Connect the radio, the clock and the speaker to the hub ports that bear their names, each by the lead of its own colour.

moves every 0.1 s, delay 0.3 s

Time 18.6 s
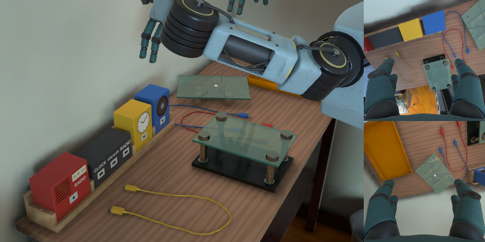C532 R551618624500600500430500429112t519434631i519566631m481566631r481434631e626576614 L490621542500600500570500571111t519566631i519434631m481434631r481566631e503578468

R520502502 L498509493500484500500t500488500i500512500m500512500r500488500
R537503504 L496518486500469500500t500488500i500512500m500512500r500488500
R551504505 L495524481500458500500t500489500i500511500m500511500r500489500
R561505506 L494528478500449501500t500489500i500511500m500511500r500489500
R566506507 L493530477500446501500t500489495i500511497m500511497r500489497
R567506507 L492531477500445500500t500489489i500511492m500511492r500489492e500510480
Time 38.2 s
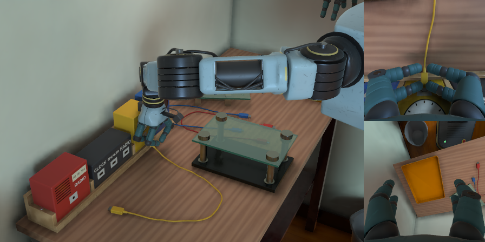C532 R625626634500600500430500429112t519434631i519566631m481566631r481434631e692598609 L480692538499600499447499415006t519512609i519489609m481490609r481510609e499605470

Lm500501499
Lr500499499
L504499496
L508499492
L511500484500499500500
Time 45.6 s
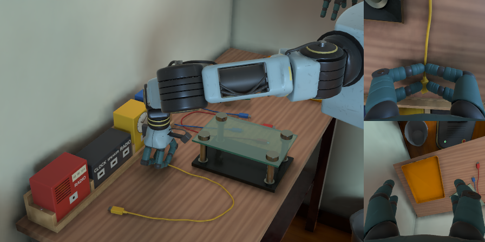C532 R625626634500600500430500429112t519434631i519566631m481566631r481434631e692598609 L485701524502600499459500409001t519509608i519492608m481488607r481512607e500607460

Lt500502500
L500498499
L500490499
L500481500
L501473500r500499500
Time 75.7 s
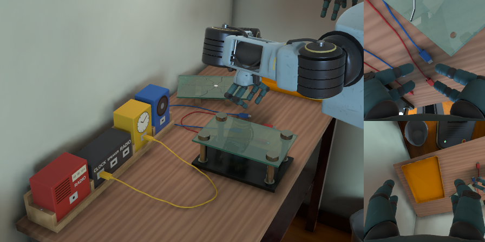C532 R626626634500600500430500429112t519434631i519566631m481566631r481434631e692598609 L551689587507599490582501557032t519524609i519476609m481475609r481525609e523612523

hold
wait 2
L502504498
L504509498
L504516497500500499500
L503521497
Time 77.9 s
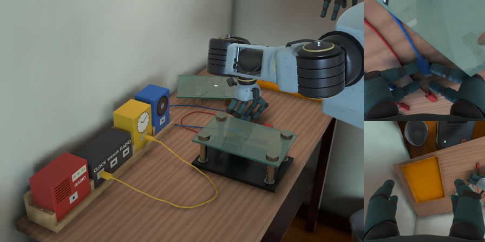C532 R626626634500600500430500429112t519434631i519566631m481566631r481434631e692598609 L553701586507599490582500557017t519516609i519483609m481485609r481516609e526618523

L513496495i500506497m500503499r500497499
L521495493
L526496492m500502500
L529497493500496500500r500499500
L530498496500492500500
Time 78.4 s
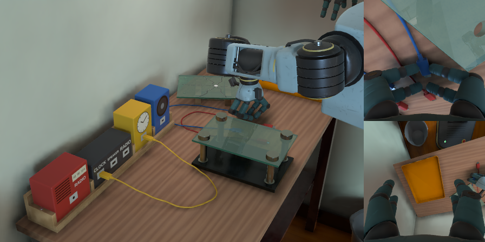C532 R625626634500600500430500429112t519434631i519566631m481566631r481434631e692598609 L555701585507599490582500557013t519515608i519485608m481490605r481511605e526618523

L530498500500487500500e512499508
L529499503500483499500e514500510
L529500504500480499500
L528501504500479499500
L525501503500481500500
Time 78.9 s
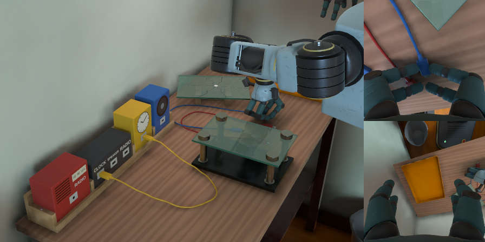C532 R625626634500600500430500429112t519434631i519566631m481566631r481434631e692598609 L567700584508599490576500565013t519514609i519484608m481491605r481510605e529618525

L521502501500484500500t500497498i500505498
L514502500501490500500t500499499i500502499
Lt500501500i500499500m500499500r500501500
Lt500503500i500497500m500497500r500503500
L500499498500500500500t500505500i500495500m500494501r500506501
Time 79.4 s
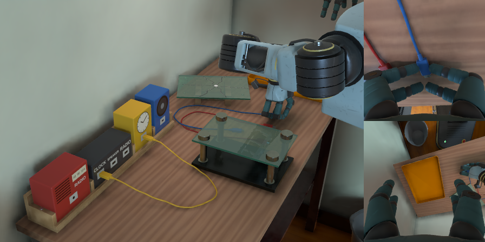C532 R626626634500600500430500429112t519434631i519566631m481566631r481434631e692598609 L578701586511599493555500583014t519514609i519484608m481491605r481510605e534618529

Lt500510500i500491500m500488502r500512502
Lt500507500i500494500m500488503r500511503
hold
Lr500505502
Lm500497501
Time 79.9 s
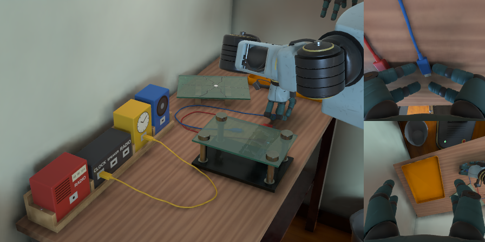C532 R625626634500600500430500429112t519434631i519566631m481566631r481434631e692598609 L579701586511599493553500585028t519522609i519478609m481484607r481517607e535619529

L500499499
L500494499
L499488499500499501500
L494482501502494502500
L488479504503489505500
L480482507504483507500
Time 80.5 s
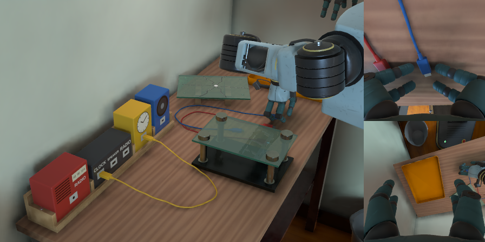C532 R625626634500600500430500429112t519434631i519566631m481566631r481434631e692598609 L579701586511599493553500585032t519524609i519476609m481476609r481523609e535618529

L476487509504480509500
L478493508503481509500
L483495506503486507500
L490497503502492504500
L495498501501496502500
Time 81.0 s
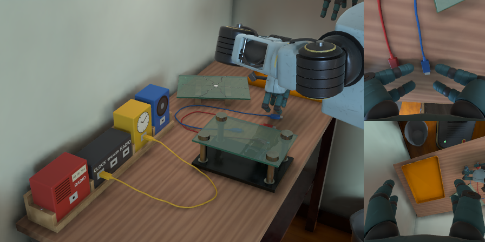C532 R625626634500600500430500429112t519434631i519566631m481566631r481434631e692598609 L573694588504600498539500592032t519524609i519476609m481476609r481524609e531613528

hold
hold
hold
L500506498500499500500t500498499i500502499m500502499r500498499
L499513498500497500500t500497499i500505498m500505498r500495498
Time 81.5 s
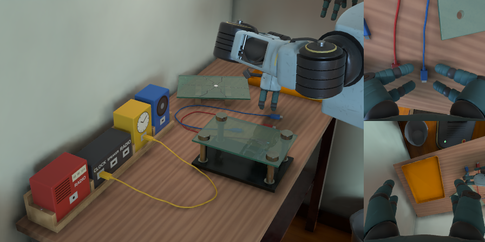C532 R625626634500600500430500429112t519434631i519566631m481566631r481434631e692598609 L569693590498600501526500597032t519524609i519476609m481476609r481524609e531611529

L499521498t500499500i500502500m500501500r500499500
L500524498t500498500i500504499m500503499r500497499
L500521498t500500501i500499501m500499501r500501501
L500516498m500499501
hold
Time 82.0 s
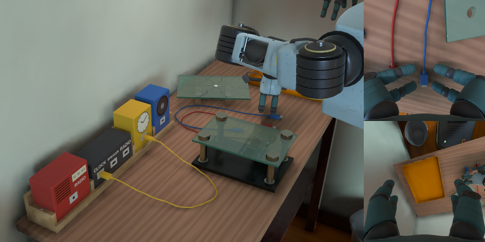C532 R625626634500600500430500429112t519434631i519566631m481566631r481434631e692598609 L568697590498600500523500597027t519522608i519479608m481479608r481521608e532613529

L500503499500500500500
Lr500501501
Lt500494500i500505500m500505501r500496501
Lt500490500i500510500m500510501
Lt500495500i500507500m500507501r500496501
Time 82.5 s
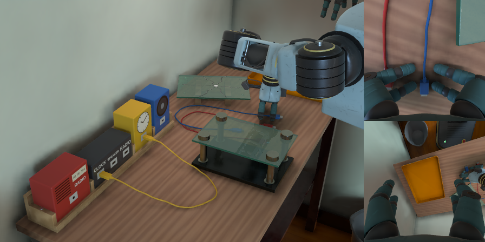C532 R626626634500600500430500429112t519434631i519566631m481566631r481434631e692598609 L568702590498600501523500597028t519522609i519478609m481478608r481521608e534616529

Lt500495500r500496500
Li500503500m500503500r500496500
Lt500499500i500501500m500501500r500499500
Lt500499498i500503498m500503498r500498498
Lt500498498i500505497m500506497r500495497
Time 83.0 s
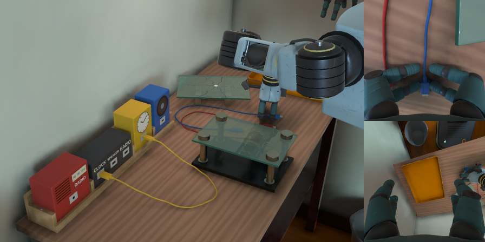C532 R626626634500600500430500429112t519434631i519566631m481566631r481434631e692598609 L569702590498600500523500597012t519514609i519485609m481486608r481517608e534617529

Lt500497498i500505497m500506497
Lt500497499i500504498m500506497r500494498
hold
hold
hold
L500497498
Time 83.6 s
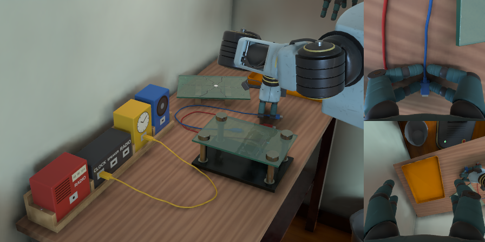C532 R626626634500600500430500429112t519434631i519566631m481566631r481434631e692598609 L568702590498600500523500597003t519510607i519491606m481487608r481516608e534617529

L500491498
L500480498
L500471499t500502503i500496504m500501502r500496501
L500475499
Lt500502502r500495500
Lm500503499r500494499
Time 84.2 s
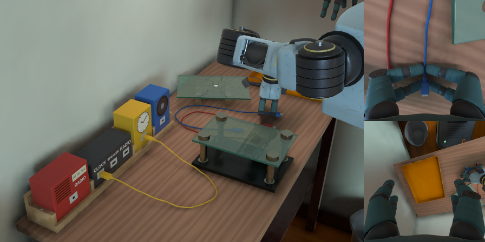C532 R625626635500600500430500429112t519434631i519566631m481566631r481434631e692598609 L568699590498600500523500597001t519510607i519492606m481487608r481516608e533615529

Lm500504498
Lr500494498
Lm500505497r500494497
L500498498m500506497
L497493499m500506496r500494496
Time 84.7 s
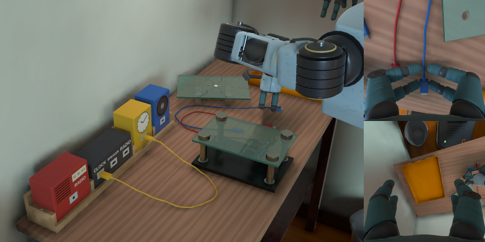C532 R625626635500600500430500429112t519434631i519566631m481566631r481434631e692598609 L568694590498600500523500597007t519512609i519488609m481485611r481514611e532612529

L493486499500499500500m500507496
L483479500500492500500m500507495r500493495
L475475500500483500500m500508495
L472479500500470500500r500493495
L473485500500461500500m500509494r500493494
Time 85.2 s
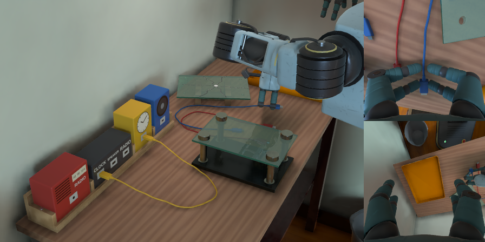C532 R626626635500600500430500429112t519434631i519566631m481566631r481434631e692598609 L567691590498600500522500597007t519512609i519488609m481485611r481514611e531611528

L476492499500455500500
L477495500500452500500
L477496500499452500500m500510494r500492494
L477497500499451500500m500510493r500492494
L476498499500451500500
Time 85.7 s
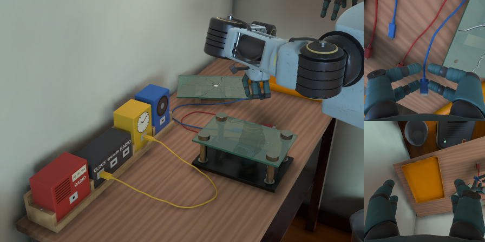C532 R625626634500600500430500429112t519434631i519566631m481566631r481434631e692598609 L556685590498600499474500597007t519512609i519488609m481486610r481514610e525607525

L477499499500452500500m500510493r500491494
L476500499500452500500m500510493r500491493
L477500500500452499500m500511493r500490493
L477500499500451500500
L477500499500451500500r500490493
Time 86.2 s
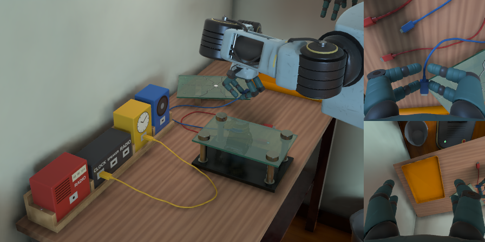C532 R625626634500600500430500429112t519434631i519566631m481566631r481434631e692598609 L546684591500600498417501555007t519512609i519488609m481486610r481514610e522607522

L477500498500452500500m500511492
L477500498501452500500m500512492r500489493
L477500497501452500500
L477501497501451500500r500489492
L476501496500451500500r500488492
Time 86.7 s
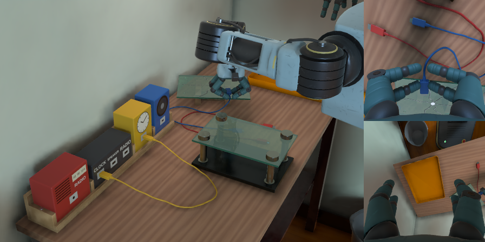C532 R625626634500600500430500429112t519434631i519566631m481566631r481434631e692598609 L536684591502600498401502487007t519512609i519488609m481486610r481514610e520607520

L474501494500453500500m500513491e494497494
L469501488500461500500
L463501481501471500500
L460501471501484500500r500487492
L460501463r500487491
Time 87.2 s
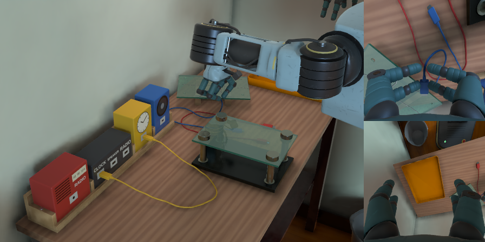C532 R625626635500600500430500429112t519434631i519566631m481566631r481434631e692598609 L526685590502600500433502426007t519512609i519488609m481487610r481514610e517607517

L464500457500498500500m500514491
L467500453m500514490r500486491
L470500451
L471500450
L472500450r500486490
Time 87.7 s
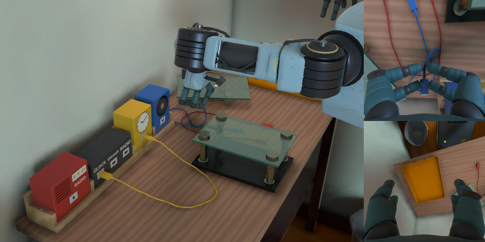C532 R625626634500600500430500429112t519434631i519566631m481566631r481434631e693598609 L510685576502600502449503414007t519512609i519488609m481487610r481514610e508605504

L472500450r500485490
L472500450m500515490
L472499450m500515489r500485489
L472499451
L472499451
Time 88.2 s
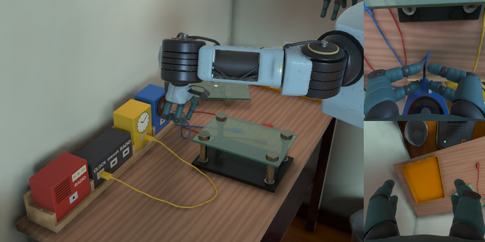C532 R625626634500600500430500429112t519434631i519566631m481566631r481434631e693598609 L498685555502600502449503414007t519512609i519488609m481487610r481514610e500603484

L472500450r500484489e501497460
L472500450m500516488r500484488
L472500450
L472500451
L472500451
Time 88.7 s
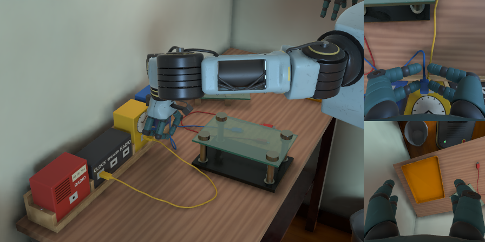C532 R625626634500600500430500429112t519434631i519566631m481566631r481434631e693598609 L486685534502600502449503414007t519512609i519488609m481487610r481513610e499602465

L472501451
L474504453m500516487r500483487
L476507457m500517487
L483512469
L489515481
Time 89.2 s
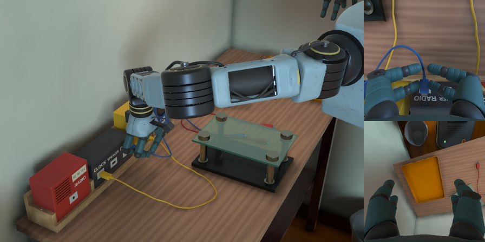C532 R625626634500600500430500429112t519434631i519566631m481566631r481434631e693598609 L474686513502600502449503414007t519512609i519488609m481487610r481513610e502602449

L496513491m500517486r500483486
hold
Lr500482486
Lm500518486
hold
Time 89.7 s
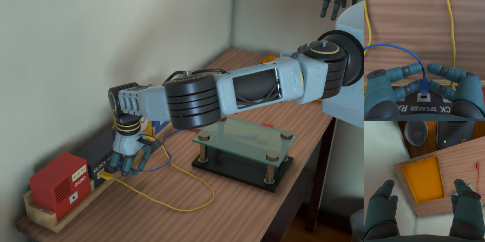C532 R625626634500600500430500429112t519434631i519566631m481566631r481434631e693598609 L468690503503600501449502414007t519512609i519488609m481487610r481513610e505604443

Lm500518485r500482485
hold
L501499501
L502499501
hold
Lm500519484r500481484
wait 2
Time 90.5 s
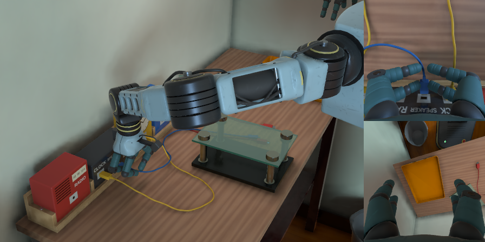C532 R625626634500600500430500429112t519434631i519566631m481566631r481434631e693598609 L468691503502600501449502414007t519512609i519488609m481487610r481513610e505604443

L498501500499500501500
L496502502r500481483
L495502503499501501500m500519483
L495501503
L495499503m500520483
L496499502r500480483
L497499501
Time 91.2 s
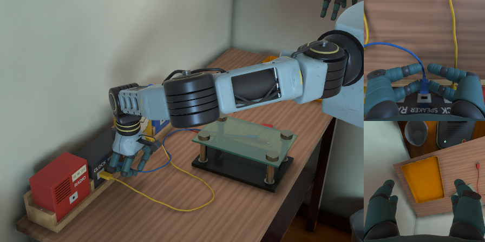C532 R625626634500600500430500429112t519434631i519566631m481566631r481434631e693598609 L467692504501600500449501414007t519512609i519488609m481487610r481513610e504604445

Lr500480482
Lm500520482
hold
hold
L498499501
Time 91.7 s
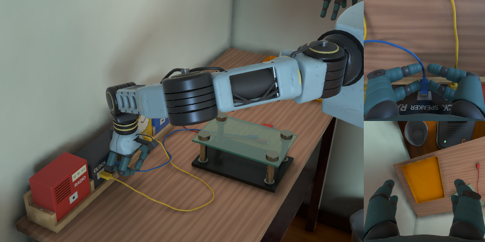C532 R625626634500600500430500429112t519434631i519566631m481566631r481434631e693598609 L466691505501600500449501414007t519512609i519488609m481487610r481513610e503604446

L496499502m500521482
L494499503r500480481
L493500504m500521481
L493500504r500479481
L492500504
L493500504r500479481
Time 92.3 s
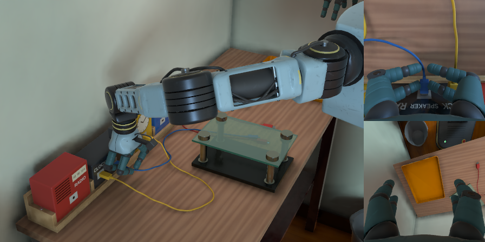C532 R626626634500600500430500429112t519434631i519566631m481566631r481434631e692598609 L465691505501600500449501414007t519512609i519488609m481487610r481513610e503604447

hold
hold
Lm500522480r500479480
hold
hold
